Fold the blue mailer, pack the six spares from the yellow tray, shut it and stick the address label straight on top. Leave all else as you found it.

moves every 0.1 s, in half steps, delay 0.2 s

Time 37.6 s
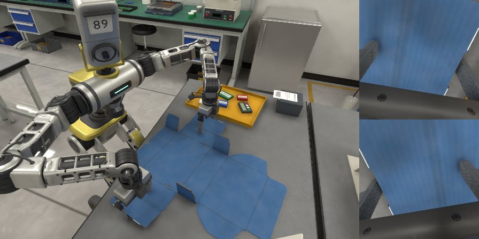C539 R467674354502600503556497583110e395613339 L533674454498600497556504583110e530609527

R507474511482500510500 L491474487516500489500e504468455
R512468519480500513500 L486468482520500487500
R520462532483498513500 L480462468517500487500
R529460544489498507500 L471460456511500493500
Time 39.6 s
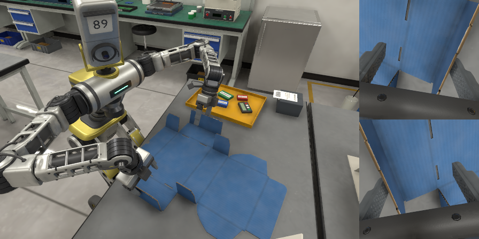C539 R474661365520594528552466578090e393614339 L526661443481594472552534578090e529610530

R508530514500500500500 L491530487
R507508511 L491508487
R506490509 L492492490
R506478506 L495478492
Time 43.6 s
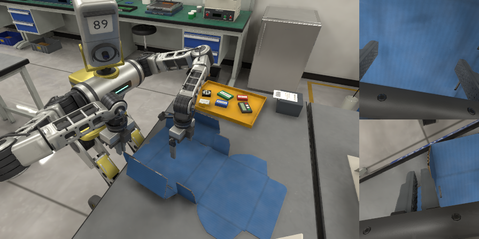C539 R448651391491599507556499583000e398604341 L504671412500600500555500583110e526599480

R475512543508500510500 L500522500
R486508526506500506500 L500522500
hold
hold
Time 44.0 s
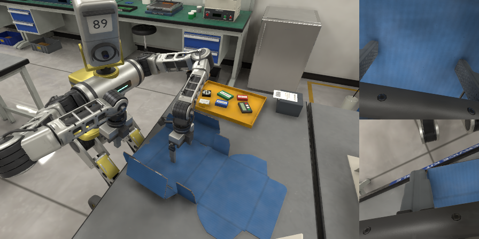C539 R443653400484598510555501583000e403602342 L504675412500600500555500583110e527602478

R501500498
R501506498
R509536494
R516560489
R523540486498500499500
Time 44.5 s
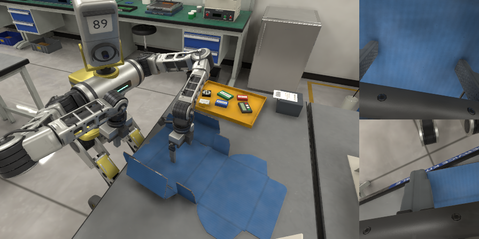C539 R443653401483598511555500583000e404602341 L504675412500600500555500583110e527602478

R528502482496500495500
R529478480495500492500
R532472480495500490500
R537470476493500489500
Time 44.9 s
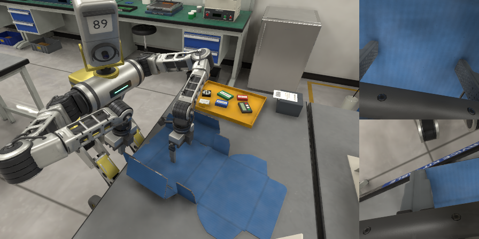C539 R447660398484598510555501583000e406606341 L504675412500600500555500583110e527602478

R544470471493500489500
R553476465492500490500
R561486460494500491500
R564500455494500491500e515496502
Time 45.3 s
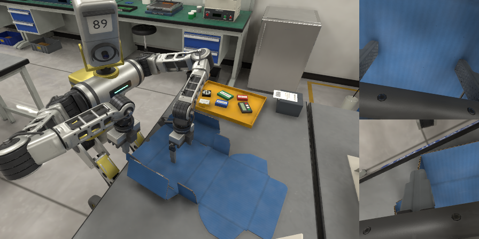C539 R453654394491599506555500583000e406603341 L504675411501600500555500584110e526603478

R565516456494500491500e518502502
R564532462495500492500e523512501
R558542472497500493500e523514501
R533542485e519518500
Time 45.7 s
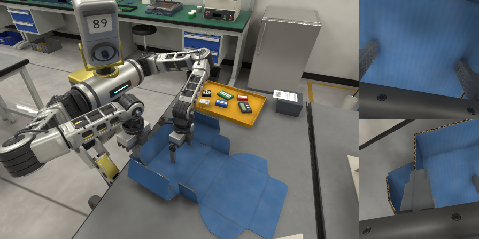C539 R466652386497600501556501583000e410602342 L504675411501600499555500584110e526602478

R514532497500498500500e508514498
R513496494499498497500e505496503
R527462487497500493500
R554448468495502490500
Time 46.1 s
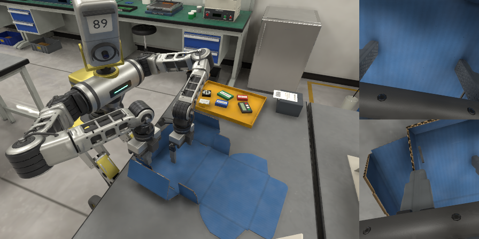C539 R474655381501600498555501583000e413603343 L504675411501600500555500584110e527602478

R572460453493500489500
R582480445493500489500
R585494445493500489500
R586500443492500490500e540498516
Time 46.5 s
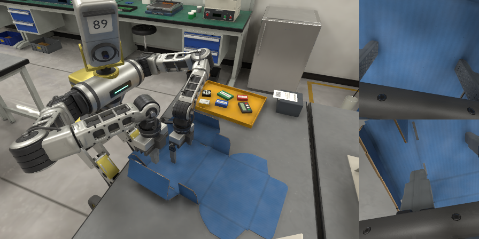C539 R484647375507600495555500583000e417600344 L504675411501600500555500584110e526602478

R587502441492500490500e541500517
R585508440493500489500e540506516
R582520441493500489500e540514516
R578532440493500489500e538520515
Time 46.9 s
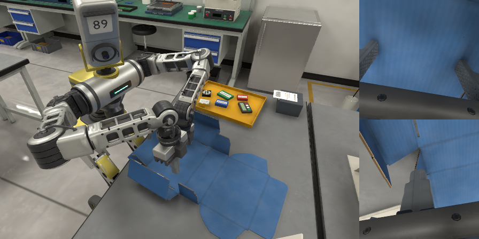C539 R502645363514598490556501583000e426600347 L504675411501600500555500584110e526602478

R570536445493500489500
R544526464
R517512487498500496500
hold
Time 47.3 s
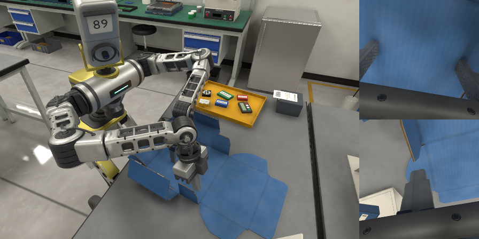C539 R517651351521597485556500583000e434604351 L504675411501600500555500584110e526602478

hold
hold
hold
R502504497
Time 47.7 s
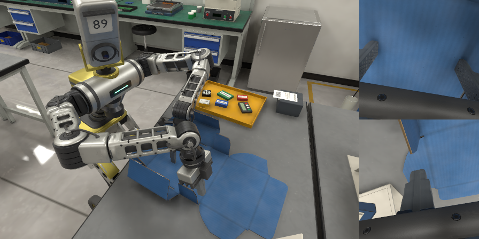C539 R519652349523596484556500583000e435605351 L504675411501600500555500584110e526602478

hold
R503504499
hold
hold
hold
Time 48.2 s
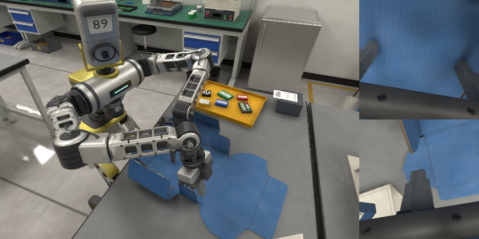C539 R520652349523596484556500583000e435605351 L504675411501600500555500584110e526602478

R501540503505498508500
R500570507509494513500
R491550514507496511500
R482504517
R475478517502500504500
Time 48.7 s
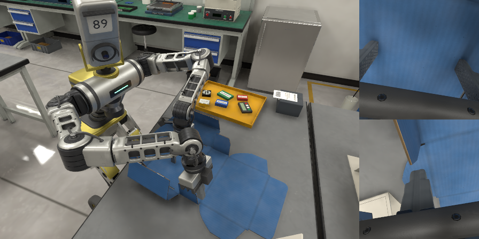C539 R520660350519597488554500584000e438609351 L504675411501600500555500584110e526602478

R470474517503500507500
R465474523503500507500e476478492 L499522502502502501500
R457472527504500505500e471476489 L501522503
R446484532
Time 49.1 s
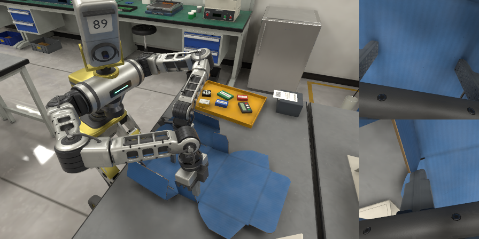C539 R515657353516598489554501584000e435608350 L504675411500600500555500583110e526602478

R443490535
R438502539501500503500
R434518541501500503500
R437536543
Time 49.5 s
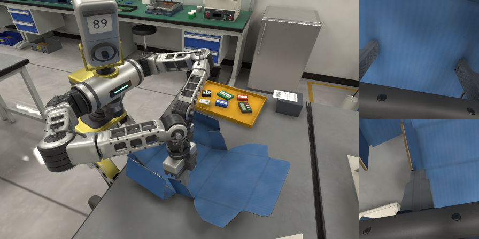C539 R505651359515598490554500584000e428603347 L504675412500600500557500582109e526602478

R447550542502500504500e468508487
R469550527e484510492
R490544508 L504516500502498501460
L506484499502494501460
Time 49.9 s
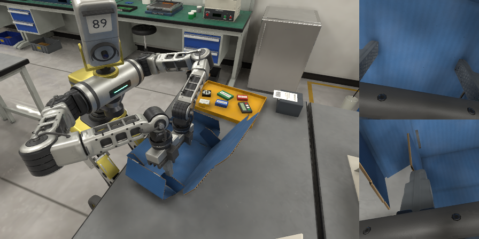C539 R493653369516598489554501584000e419603344 L504675412500600500557500582109e526603478

R508534495 L507446497502492501460
L507404500500484500472
R501512498500500500500 L508392510500476500500e488442526
L507404523500466500500e489444536
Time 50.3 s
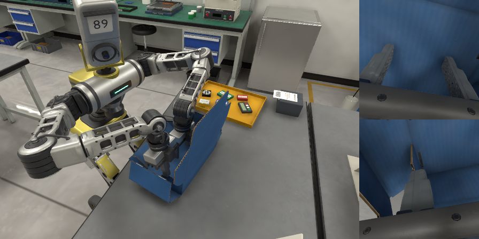C539 R492657370515598490554501584000e419605344 L505670411500600500554500584060e526601478

L505424534500456500500e492454540
L504446538500444500500e494464543
R499510497 L503464540500436500500e495470542
L502476542500432500500e495474542
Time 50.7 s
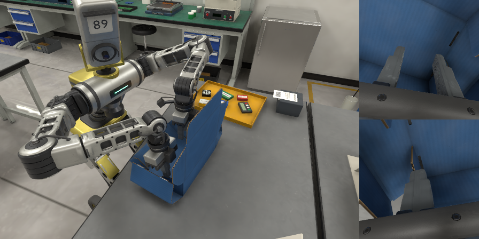C539 R492658370515598490554500584000e419605344 L506650416500600500532500595041e524590485

L500482545502430501500e495474546
L496486547502428501500
L495492549500428500500
L490500553500430500500
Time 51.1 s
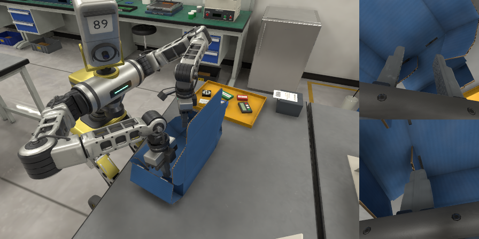C539 R492658370515598490553500585000e419605344 L506643425500600500484500599041e523584495

L488508556500430500500
L484516556500430500500e489484552
L481520552502434501500e487486546
L487512532502458501500
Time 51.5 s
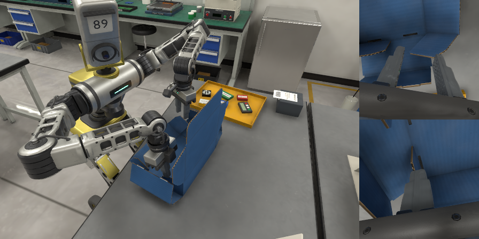C539 R492658370515598490553500585000e419605344 L504643436500600500437501577041e522580506

hold
hold
L501502498
L500502500500500500500
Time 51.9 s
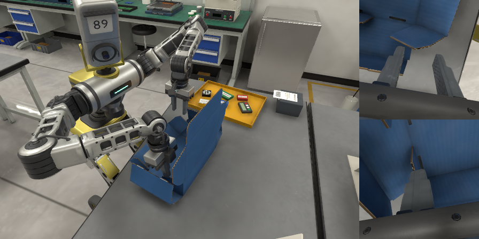C539 R492658370515598490553500585000e419605344 L502645444500600500416500553041e520578512

hold
L504500493
L511500483500498500500
L514514481
L510536488
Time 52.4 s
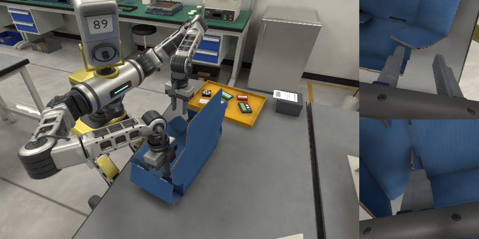C539 R492658370515598490553500585000e419605344 L502645443500600500416500553041e520578512

L509542494
L508528495
L519512488
L535508477
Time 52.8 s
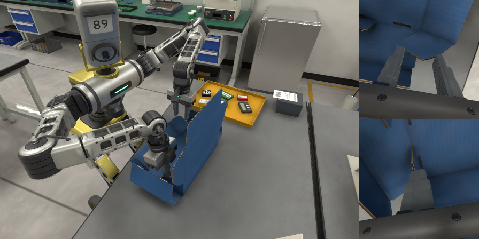C539 R492658370515598490553500585000e419605344 L504651441500600500415500553041e522580509

L547512470
L551520468e508512476
L545526469e507512474
L538528470e508514472
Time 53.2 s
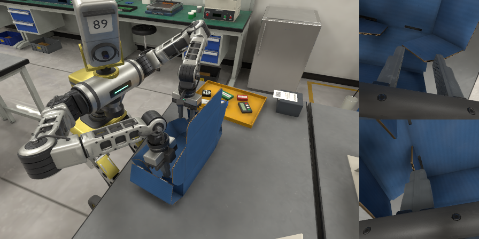C539 R492658370516598490553500585000e419605344 L510651437500600500415500553041e523582506

L530530471
L523532474
L513528482
L504520490
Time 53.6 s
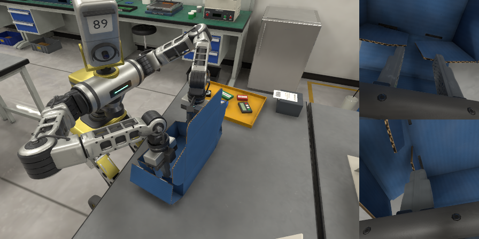C539 R492658370515598490553500585000e419605344 L518655430500600500415500553041e524585500

L498514496
hold
hold
L496512502
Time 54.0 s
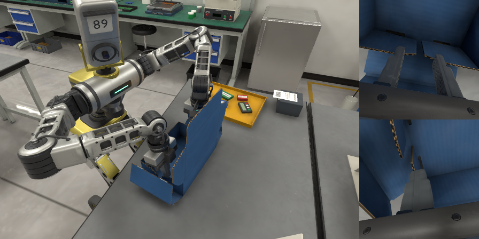C539 R492658370515598490553500585000e419605344 L520657427500600500415500553040e525586498

hold
R497488498507500500500
R488450497518502497500
R479416492528502494500
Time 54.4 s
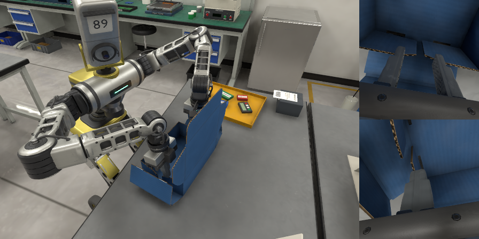C539 R492658370515598490553500585000e419605344 L520657427500600499415501553040e525586498

R472408485530500493500
R464426468530500493540
R454452450530502493540
R446480435532502494540e424524490
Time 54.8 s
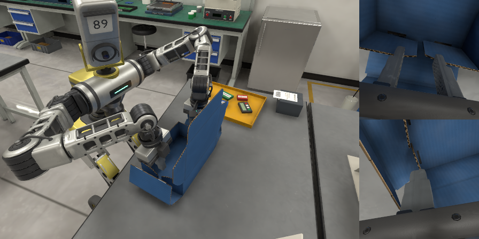C539 R487643368519598507554484583000e410604342 L520657427501600499415501553041e525586498

R444500427530500493527e426528494
R450516426530500493500
R453532428530502493500
R461552438528502494500
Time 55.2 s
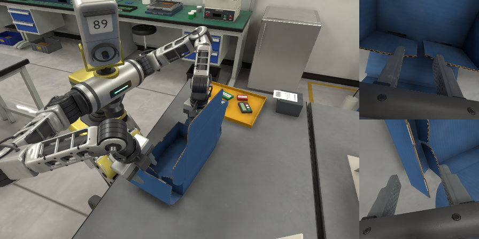C539 R476637356525593528553463576060e394608340 L520657427501600499415501553041e525586498

R472572454519500496500
R485586474511500497500
R497594493
R502576504
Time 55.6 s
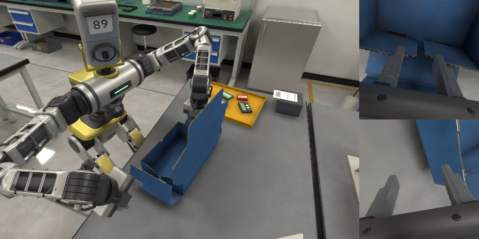C539 R468647343529584546551446567060e385616340 L520657427501600499415501553041e525586498

R502540504
hold
R500500500
hold
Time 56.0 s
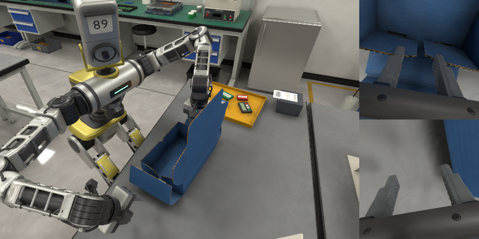C539 R468662342530583547551444566060e383621340 L520657427501600499415501553041e525586498

R503514507
R504538519e499504502
R510540532e502504501
R520514543500498500500e509498501
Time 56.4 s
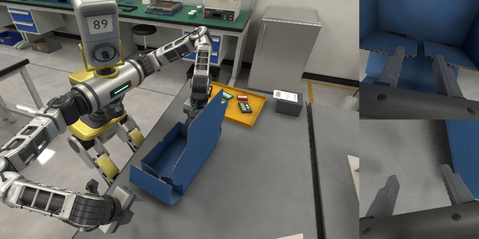C539 R468664343530583547551445566060e383621340 L520657427501600499415501553041e525586498

R527486548
R530464547
R528456546
R530460550
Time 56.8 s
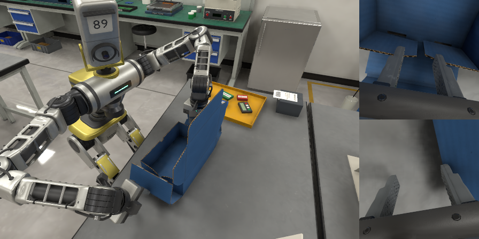C539 R472665352529583547550445567060e385621340 L520657427501600499415501553041e525586498

R535466557
R541472566
R549480573492500505500e558480499
R555494577479498511500e585466504
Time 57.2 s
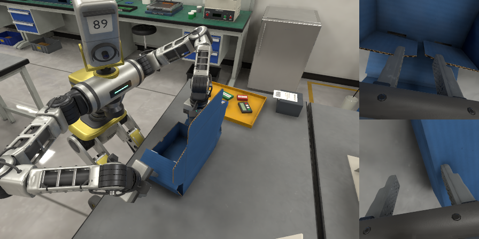C539 R479657363529583547550445567060e390619339 L520657427501600499415501553041e525586498

R547506560469496516500e591460510
R526510530467498519500
R508510510467500519500
R502510501467500519500
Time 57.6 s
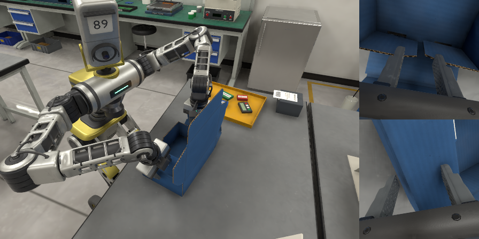C539 R489656377520592533553461575060e406612340 L520657427501600499415501553041e525586498

R502512501466498516500
R499514502464496508500
R497516501468494499500
R496518500476496492500
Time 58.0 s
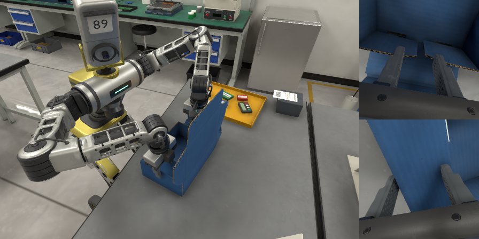C539 R489659377508599509556488582060e418606343 L520657427501600499415501553041e525586498

R497520498483496489500
R495520497485496486500
R493524493486496482492
R490530489483498475500e469506490
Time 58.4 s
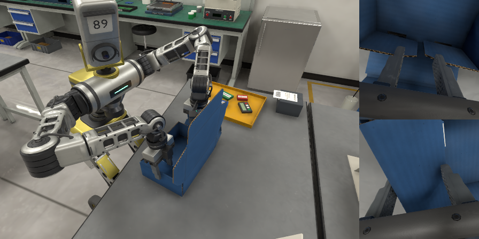C539 R489662377514599492553499585060e420604344 L520657427501600499415501553041e525586498

R488532485480500471478
R490526486481500469500
R489520488486500477480
R492512490493500489500
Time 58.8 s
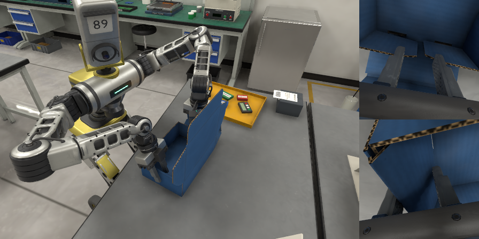C539 R487667375530593481552501585038e414606342 L520657427501600499415501553041e525586498

R495510492498500496490
R495510492499500502490
R498516496501500503492
R498524499
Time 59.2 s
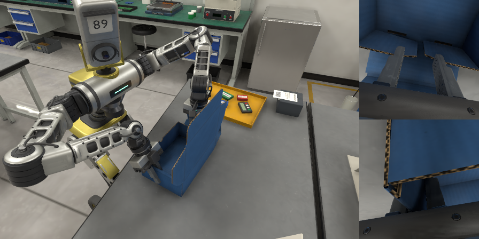C539 R485669373541587475552500585014e409608341 L520657427501600499415501553041e525586498

R499534502
R499542502
R501544503
hold
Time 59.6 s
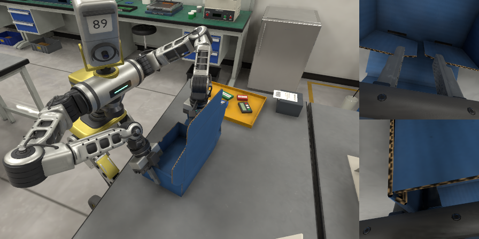C539 R485671373541587474552500585010e409609340 L520657427501600499415501553041e525586498

R502536501500498500524
hold
hold
hold
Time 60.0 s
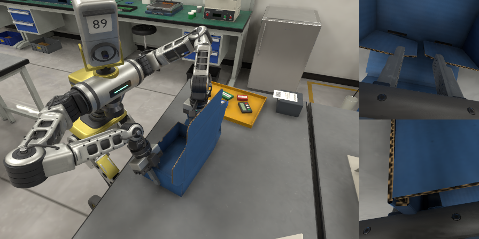C539 R485672373539588475553500585011e409610340 L520657427501600499415501553041e525586498

R502532494489500503500
R497532486476500508500
R496530483473500509500e543496511
R499530490481502504500
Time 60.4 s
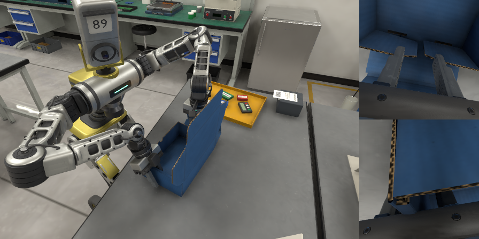C539 R484672373537589475551503586034e410610341 L520657427501600499415501553041e525586498

R502530494
hold
hold
R507518504506502490500 L501468506502502501500
R511508509518502483500 L504426512502510501500
